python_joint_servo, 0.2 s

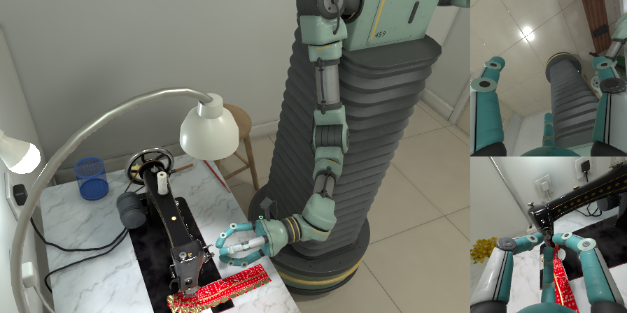R joints 24 -5 46 73 56 62 37, 406 -617 126, -7 -99 -7, -60 10 -79, 18, tips 0 -18 146, 14 8 145, -14 8 145. L joints 105 5 -80 77 -126 131 -63, 499 -29 450, 0 0 -100, 0 -100 0, 142, tips 0 82 147, 71 -41 147, -71 -41 147. Torso joints 451. Camera 893 -864 923, -65 34 -68, 41 91 7
right.servo_j([0.412, -0.085, 0.802, 1.275, 0.983, 1.075, 0.648])
right.gripper.move(0.018)
right.move_thumb(0.000, -0.018, 0.146)
right.move_index(0.014, 0.008, 0.145)
right.move_middle(-0.014, 0.008, 0.145)
left.servo_j([1.831, 0.096, -1.397, 1.346, -2.192, 2.289, -1.106])
left.gripper.move(0.142)
left.move_thumb(0.000, 0.082, 0.147)
left.move_index(0.071, -0.041, 0.147)
left.move_middle(-0.071, -0.041, 0.147)
torso.move(0.451)

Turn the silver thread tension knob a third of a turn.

right.servo_j([0.368, -0.038, 0.761, 1.247, 0.991, 1.049, 0.755])
right.gripper.move(0.009)
right.move_thumb(0.000, -0.016, 0.145)
right.move_index(0.012, 0.007, 0.144)
right.move_middle(-0.011, 0.007, 0.144)
